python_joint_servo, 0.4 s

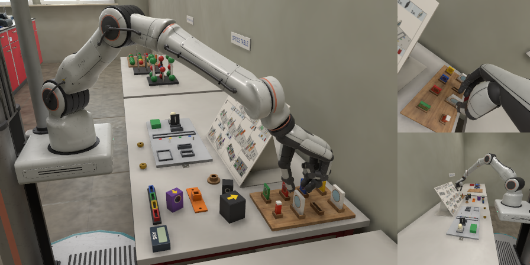R joints 43 44 71 24 49 -78, 681 -434 109, 0 -1 -100, 100 -1 0, 25, tips 21 44 177, 33 90 178, 9 89 178, -14 57 93, -30 56 85. Torso joints 471. Base. Camera 248 -1117 592, 21 89 -40, 97 -23 -1
arm.servo_j([0.749, 0.770, 1.233, 0.420, 0.855, -1.367])
arm.gripper.move(0.025)
arm.move_thumb(0.021, 0.044, 0.177)
arm.move_index(0.033, 0.090, 0.178)
arm.move_middle(0.009, 0.089, 0.178)
arm.move_ring(-0.014, 0.057, 0.093)
arm.move_little(-0.030, 0.056, 0.085)
torso.move(0.471)
base.move(0.000, 0.000, 0.000)

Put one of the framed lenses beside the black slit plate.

arm.servo_j([0.745, 0.782, 1.230, 0.427, 0.844, -1.367])
arm.move_thumb(0.021, 0.043, 0.177)
arm.move_ring(-0.015, 0.057, 0.094)
